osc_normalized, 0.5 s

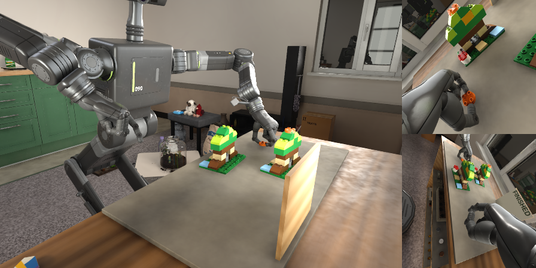R 342 -328 889, 1 0 -100, 57 82 0, 0, tips 33 78 94, 29 110 121, 5 41 64, -10 37 59, -22 38 55. L 505 219 759, 0 0 -100, -97 22 0, 16, tips 17 -25 107, 17 -67 108, 6 -45 63, -10 -42 56, -22 -42 51. Base. Camera 880 -691 1117, -57 76 -31, 80 60 1

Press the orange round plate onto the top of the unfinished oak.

[0.000, 0.000, 0.000, 0.000, 0.000, 0.000, 1.00, 0.000, 0.000, 0.000, 0.000, 0.000, 0.000, 0.000, 0.000, 0.000, 0.000, 0.000, 0.000, 0.000, 0.000, 0.000, -0.003, -0.001, 0.032, 0.000, 0.000, 0.000, 0.99, 0.000, 0.000, 0.000, 0.000, 0.000, 0.000, 0.000, 0.000, 0.000, -0.006, -0.011, -0.003, 0.000, 0.000, 0.000, 0.000, 0.000, 0.000]
